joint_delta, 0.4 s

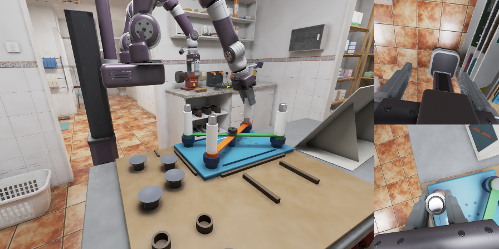R joints 19 6 73 75 68 7 98, 468 -304 1032, 42 -3 -91, -6 -100 0, 33. L joints -1 18 25 99 0 39 1, 438 180 1137, 0 0 -100, 0 -100 0, 94. Torso joints 883. Base. Camera -108 -884 1192, 40 86 -32, 90 -43 -2

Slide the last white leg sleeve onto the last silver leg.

R500511577412525499476468 L500502499498500501500500 B500500500
